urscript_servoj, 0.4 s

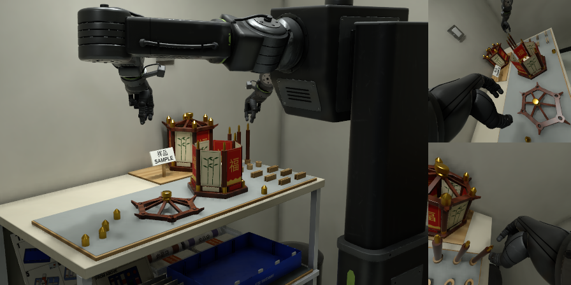R joints 86 36 -109 55 77 -37 50, 711 -299 186, 3 13 -99, 97 -26 0, 15, tips 13 20 104, 13 59 105, 5 36 62, -8 33 55, -18 32 50. L joints 117 81 -123 122 91 -45 -2, 449 274 285, 0 0 -100, -76 65 0, 43, tips 12 -11 104, 20 -67 105, 6 -67 105, -8 -34 55, -18 -33 50. Torso joints 822. Base. Camera -704 883 507, 79 -57 -22, -58 -81 0
servoj([1.4952, 0.6252, -1.9006, 0.9580, 1.3390, -0.6485, 0.8680]) # right
rq_move(207) # right
set_thumb([0.013, 0.020, 0.104]) # right
set_index([0.013, 0.059, 0.105]) # right
set_middle([0.005, 0.036, 0.062]) # right
set_ring([-0.008, 0.033, 0.055]) # right
set_little([-0.018, 0.032, 0.050]) # right
servoj([2.0468, 1.4184, -2.1542, 2.1324, 1.5867, -0.7870, -0.0269]) # left
rq_move(118) # left
set_thumb([0.012, -0.011, 0.104]) # left
set_index([0.020, -0.067, 0.105]) # left
set_middle([0.006, -0.067, 0.105]) # left
set_ring([-0.008, -0.034, 0.055]) # left
set_little([-0.018, -0.033, 0.050]) # left
set_torso([0.822])
set_base([0.000, 0.000, 0.0000])

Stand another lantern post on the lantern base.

servoj([1.3954, 0.5539, -1.8971, 0.8299, 1.3488, -0.5670, 0.8423]) # right
rq_move(209) # right
set_little([-0.018, 0.033, 0.050]) # right
servoj([2.0462, 1.4190, -2.1548, 2.1331, 1.5855, -0.7861, -0.0266]) # left
set_thumb([0.013, -0.012, 0.104]) # left
set_base([0.000, 0.000, 0.0002])
